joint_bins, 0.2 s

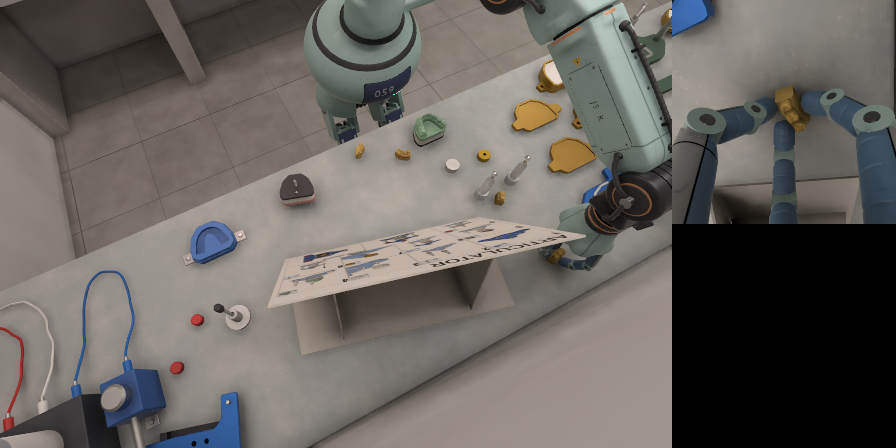R joints -4 53 56 0 62 54, 643 42 23, 1 0 -100, 64 -76 0, 18, tips 0 -14 147, 21 12 148, -11 7 147. Torso joints 259. Base. Camera 678 -425 706, -38 14 -91, 43 90 -5

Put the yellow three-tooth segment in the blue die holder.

128 128 128 128 128 128 3 128 128 128 124 125 128 128 128 128 128 128 128 128
